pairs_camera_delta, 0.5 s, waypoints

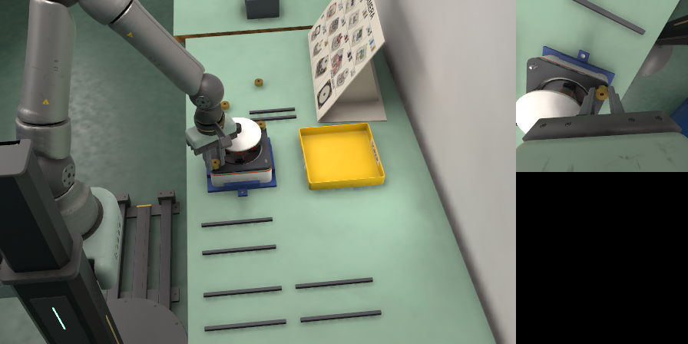R -105 -23 1422, 3 67 74, -85 41 -34, 22. Base. Camera 1912, -3 -68 -74

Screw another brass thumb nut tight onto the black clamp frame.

position x=-1 y=+0 z=+0 rotation rx=+1.7 ry=+43.0 rz=+47.3 grip=-22 | base forward=+0 left=+0 turn_left=+0.0
